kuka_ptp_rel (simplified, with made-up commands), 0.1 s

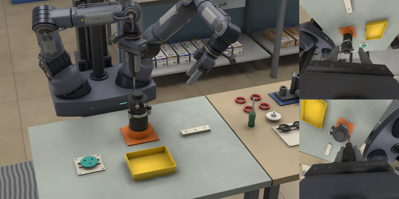R joints -16 41 55 81 -40 95 -47, 362 67 285, 1 0 -100, -86 -52 -1, 29. L joints 28 31 32 65 -3 99 -107, 485 251 270, -20 -54 -82, 94 -34 0, 61. Torso joints 530. Base. Camera 1968 -352 1146, -82 24 -52, 30 95 -2

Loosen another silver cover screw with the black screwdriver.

R: PTP_REL {A1 0.99, A2 1.14, A3 2.18, A4 -0.17, A5 -1.08, A6 0.92, A7 -10.98}
R: GRIP(18.6)
